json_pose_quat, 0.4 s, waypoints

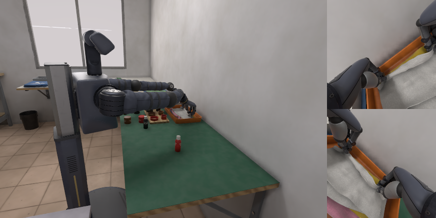R 749 47 43, 12 1 -99, 99 -7 12, 0, tips 16 42 125, 22 54 127, 3 48 126, -13 47 122, -27 49 109. L 810 210 45, 10 -7 -99, -93 35 -12, 0, tips 13 -51 122, 22 -48 125, 3 -52 128, -13 -47 122, -28 -50 109. Base. Camera -120 -930 522, 51 80 -33, 85 -53 3
{"right": {"position": [0.749, 0.047, 0.043], "rotation": [0.038, 0.731, 0.679, 0.050], "gripper": 0.000, "thumb": [0.016, 0.042, 0.125], "index": [0.022, 0.054, 0.127], "middle": [0.003, 0.048, 0.126], "ring": [-0.013, 0.047, 0.122], "little": [-0.027, 0.049, 0.109]}, "left": {"position": [0.810, 0.210, 0.045], "rotation": [0.020, -0.569, 0.820, -0.059], "gripper": 0.000, "thumb": [0.013, -0.051, 0.122], "index": [0.022, -0.048, 0.125], "middle": [0.003, -0.052, 0.128], "ring": [-0.013, -0.047, 0.122], "little": [-0.028, -0.050, 0.109]}, "base": [0.000, 0.000, 0.000]}

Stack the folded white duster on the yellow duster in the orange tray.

{"right": {"gripper": 0.037, "thumb": [0.015, 0.018, 0.124], "index": [0.020, 0.074, 0.125], "middle": [0.005, 0.075, 0.125], "ring": [-0.014, 0.071, 0.122], "little": [-0.028, 0.071, 0.109]}, "left": {"position": [0.811, 0.210, 0.045], "gripper": 0.036, "thumb": [0.016, -0.017, 0.124], "index": [0.022, -0.068, 0.126], "middle": [0.005, -0.074, 0.126], "ring": [-0.013, -0.068, 0.122], "little": [-0.028, -0.072, 0.109]}}
